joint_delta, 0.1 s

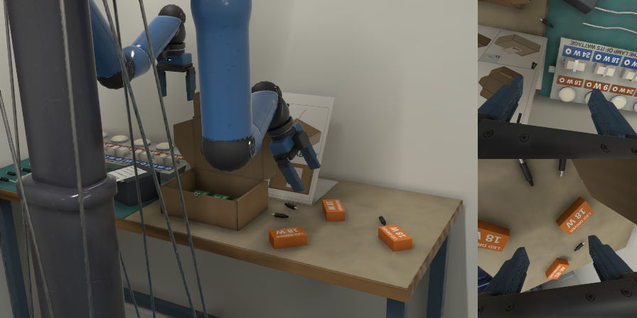R joints -16 -6 106 -24 -89 107, 449 -204 131, 27 -35 -90, 96 0 28, 86. L joints 8 30 83 0 -113 -8, 602 288 253, -1 0 -100, 0 100 0, 94. Torso joints 818. Base. Camera -836 -801 670, 81 49 -33, 51 -86 -3

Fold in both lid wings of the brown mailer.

R496490514498498503500 L502489525501489499500 B464500501
